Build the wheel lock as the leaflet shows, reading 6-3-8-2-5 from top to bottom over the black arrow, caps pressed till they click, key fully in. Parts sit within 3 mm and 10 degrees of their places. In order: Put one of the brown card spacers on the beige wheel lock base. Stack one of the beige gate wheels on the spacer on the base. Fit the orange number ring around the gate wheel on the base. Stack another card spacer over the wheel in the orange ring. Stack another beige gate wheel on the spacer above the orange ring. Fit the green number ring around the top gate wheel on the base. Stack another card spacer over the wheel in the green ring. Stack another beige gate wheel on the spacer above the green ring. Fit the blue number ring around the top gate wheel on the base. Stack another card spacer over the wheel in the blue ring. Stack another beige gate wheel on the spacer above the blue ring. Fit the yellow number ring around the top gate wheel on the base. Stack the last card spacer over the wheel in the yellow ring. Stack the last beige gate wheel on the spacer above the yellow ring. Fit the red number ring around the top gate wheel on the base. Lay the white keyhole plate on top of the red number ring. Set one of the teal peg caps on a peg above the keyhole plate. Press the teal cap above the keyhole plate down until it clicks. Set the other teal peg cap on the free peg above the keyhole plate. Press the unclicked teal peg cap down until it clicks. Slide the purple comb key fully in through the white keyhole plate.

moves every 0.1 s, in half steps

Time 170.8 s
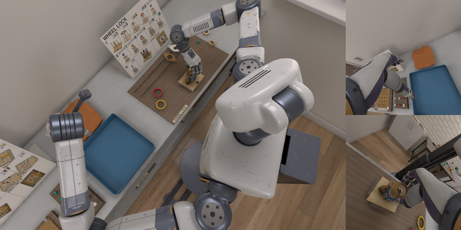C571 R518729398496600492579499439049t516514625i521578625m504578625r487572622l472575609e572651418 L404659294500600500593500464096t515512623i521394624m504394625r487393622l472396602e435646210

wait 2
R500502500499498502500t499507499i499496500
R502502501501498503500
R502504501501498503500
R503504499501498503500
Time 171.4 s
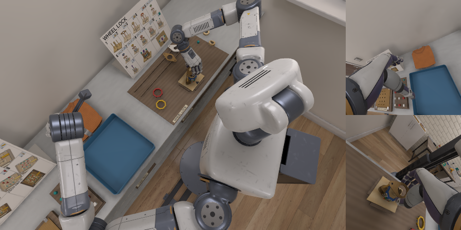C571 R518729398495600493580500439049t515514624i521578626m504578625r487572622l472575609e572651417 L404659294500600500593500464096t515512623i521394624m504394625r487393622l472396602e435646210

R501506498
R500506500
hold
R500504500
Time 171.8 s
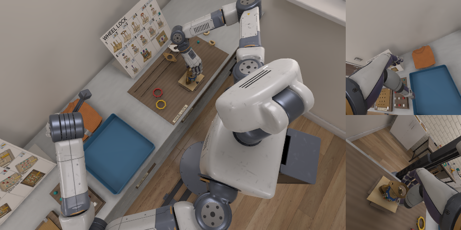C571 R518730398494600493580500440049t515514624i521578626m504578625r487572622l472575609e572651417 L404659294500600500593500464096t515512623i521394624m504394625r487393622l472396602e435646210

R500504500
R500504500
R500504500
R500504500
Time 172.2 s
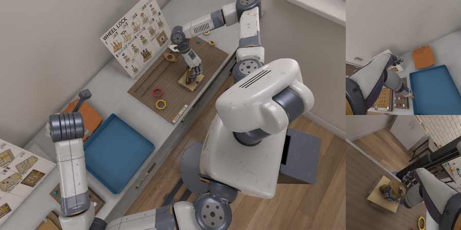C571 R518731398494600493580500440049t515514624i521578626m504578625r487572622l472575609e572651417 L404659294500600500593500464096t515512623i521394624m504394625r487393622l472396602e435646210

R500504500
R500504500
hold
hold
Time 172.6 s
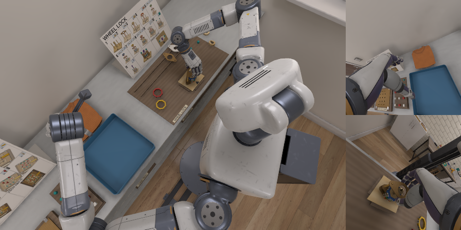C571 R518731398494600493580500440049t515514624i521578626m504578625r487572622l472575609e572651418 L404659294500600500593500464096t515512623i521394624m504394625r487393622l472396602e435646210

hold
R500502500 L500502500
R500510500e500508500 L500510500e500510500
R500526500e500524500 L500526500e500526500
